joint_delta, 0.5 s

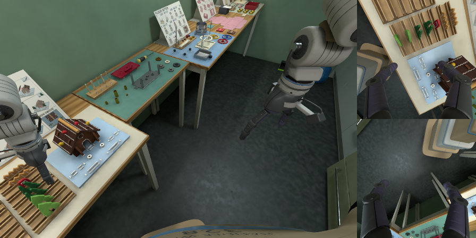R joints 134 53 -121 132 -77 22 68, 294 -331 311, 0 0 -100, -11 99 0, 123, tips 0 -70 146, 0 70 147. L joints 108 26 -132 98 -69 3 2, 409 340 183, 4 27 -96, 91 39 15, 90, tips 0 56 146, 0 -51 147. Torso joints 659. Base. Camera 91 -21 673, 63 -17 -76, -26 -97 0

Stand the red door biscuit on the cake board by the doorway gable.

R499499500499500499500499t500500500 L438619495582495207133467t500485500i500520500 B500500500
